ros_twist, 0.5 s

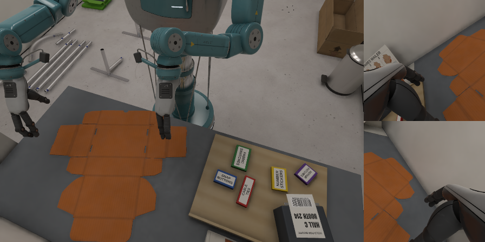R 622 -228 971, -6 -2 -100, 94 32 -7, 96, tips 15 -12 123, 21 106 124, 4 106 125. L 500 146 972, -5 -2 -100, -95 -32 6, 96, tips 15 12 123, 21 -106 124, 4 -106 125. Base. Camera 797 321 1499, -49 -20 -85, -34 94 -3

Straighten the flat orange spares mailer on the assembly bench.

right_twist: {linear: {x: 0.000, y: -0.001, z: -0.095}, angular: {x: 0.00, y: 0.00, z: 0.00}}
right_gripper: {position: 0.096}
right_thumb: {thumb_x: 0.000, thumb_y: 0.000, thumb_z: 0.000}
right_index: {index_x: 0.000, index_y: 0.000, index_z: 0.000}
right_middle: {middle_x: 0.000, middle_y: 0.000, middle_z: 0.000}
left_twist: {linear: {x: 0.001, y: 0.000, z: -0.094}, angular: {x: 0.00, y: 0.00, z: 0.00}}
left_gripper: {position: 0.096}
left_thumb: {thumb_x: 0.000, thumb_y: 0.000, thumb_z: 0.000}
left_index: {index_x: 0.000, index_y: 0.000, index_z: 0.000}
left_middle: {middle_x: 0.000, middle_y: 0.000, middle_z: 0.000}
cmd_vel: {linear: {x: 0.000, y: 0.000}, angular: {z: 0.000}}
